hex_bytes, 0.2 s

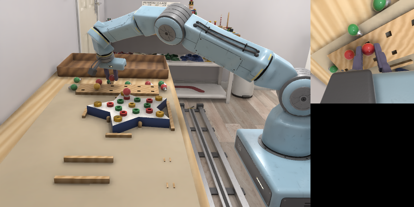R -179 354 1129, 8 94 33, 97 1 -25, 25. Base. Camera 1181, 1 38 92, 100 -3 0

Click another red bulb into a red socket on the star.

7EA8306CA800800800FFF800800800
